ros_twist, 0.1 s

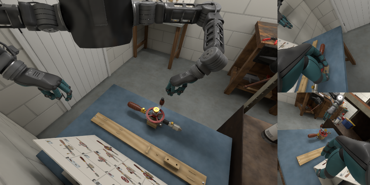R 414 -194 252, 1 0 -100, 18 98 0, 42, tips 15 18 124, 23 76 125, 6 76 125, -10 40 66. L 415 308 158, 6 -1 -100, 27 96 1, 22, tips 15 -28 124, 24 -66 125, 6 -66 125, -10 -40 66. Base. Camera 785 28 614, -66 16 -73, 23 97 1

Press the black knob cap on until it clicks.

right_twist: {linear: {x: 0.000, y: 0.000, z: 0.000}, angular: {x: 0.00, y: 0.00, z: 0.00}}
right_gripper: {position: 0.042}
right_thumb: {thumb_x: 0.000, thumb_y: 0.000, thumb_z: 0.000}
right_index: {index_x: 0.000, index_y: 0.000, index_z: 0.000}
right_middle: {middle_x: 0.000, middle_y: 0.000, middle_z: 0.000}
right_ring: {ring_x: 0.000, ring_y: 0.000, ring_z: 0.000}
left_twist: {linear: {x: 0.001, y: 0.129, z: 0.004}, angular: {x: 0.01, y: 0.12, z: 1.07}}
left_gripper: {position: 0.022}
left_thumb: {thumb_x: 0.000, thumb_y: 0.000, thumb_z: 0.000}
left_index: {index_x: 0.000, index_y: 0.000, index_z: 0.000}
left_middle: {middle_x: 0.000, middle_y: 0.000, middle_z: 0.000}
left_ring: {ring_x: 0.000, ring_y: 0.000, ring_z: 0.000}
cmd_vel: {linear: {x: 0.000, y: 0.000}, angular: {z: 0.00}}
